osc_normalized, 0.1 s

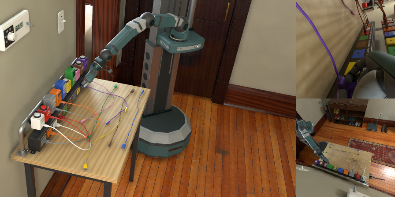R 218 -782 31, -35 -42 -84, 74 -67 3, 5, tips 19 33 107, 19 60 108, 7 45 63. Base. Camera 1969 -1476 1216, -69 47 -55, 49 86 11

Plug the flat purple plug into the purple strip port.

[0.000, 0.000, 0.000, 0.000, 0.000, 0.000, 0.87, -0.002, -0.031, 0.009, -0.005, 0.031, 0.009, 0.000, 0.000, 0.000, -0.001, 0.000, -0.001]
